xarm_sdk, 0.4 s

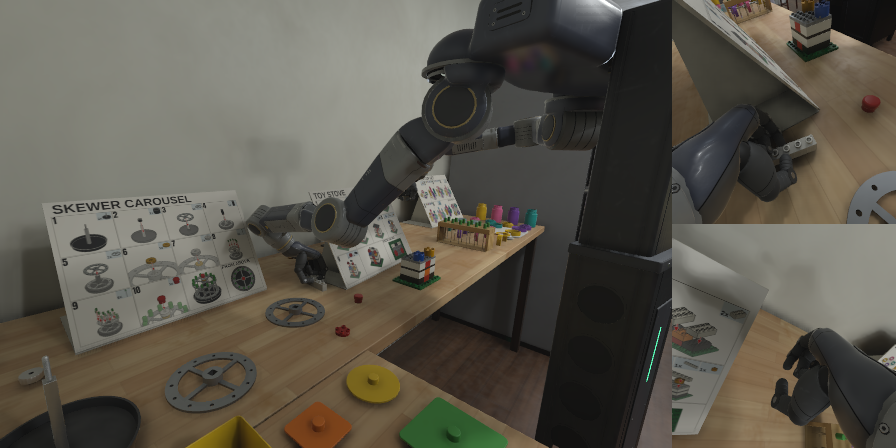R 637 -230 196, 0 0 -100, 100 0 0, 5, tips 18 32 107, 18 62 108, 7 44 74, -10 40 66, -21 39 60. L 472 266 7, -40 -7 -92, -18 98 0, 4, tips 18 -33 106, 18 -59 108, 6 -44 68, -10 -41 59, -21 -40 54. Base. Camera -285 678 373, 83 -52 -21, -53 -85 2
right.set_servo_cartesian([637.4, -230.1, 196.1, -179.9, 0.0, 89.9])
right.set_gripper_position(47)
right.move_thumb(17.6, 32.3, 106.5)
right.move_index(17.8, 61.6, 108.1)
right.move_middle(6.6, 43.6, 73.8)
right.move_ring(-9.6, 40.2, 66.2)
right.move_little(-21.2, 38.7, 59.9)
left.set_servo_cartesian([471.9, 265.6, 7.0, 179.7, -23.8, -169.5])
left.set_gripper_position(33)
left.move_thumb(17.7, -32.7, 106.1)
left.move_index(18.2, -59.1, 107.8)
left.move_middle(6.5, -43.8, 67.5)
left.move_ring(-9.7, -40.6, 59.5)
left.move_little(-21.0, -40.2, 54.3)
base.move(0.0, 0.0, 0.0)

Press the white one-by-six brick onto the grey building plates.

right.set_servo_cartesian([637.9, -229.9, 195.8, -179.9, 0.0, 89.9])
right.set_gripper_position(49)
right.move_thumb(17.6, 32.1, 106.6)
right.move_index(17.7, 61.0, 107.8)
right.move_middle(6.6, 43.7, 74.0)
right.move_ring(-9.6, 40.2, 65.8)
right.move_little(-21.0, 38.8, 59.9)
left.set_servo_cartesian([462.7, 275.3, 31.7, 179.6, -24.0, -167.8])
left.set_gripper_position(0)
left.move_thumb(18.8, -42.4, 101.7)
left.move_index(20.6, -48.1, 102.6)
left.move_middle(6.5, -43.8, 63.1)
left.move_ring(-10.2, -42.0, 56.7)
left.move_little(-21.0, -40.6, 51.9)
base.move(0.0, -0.1, 0.0)
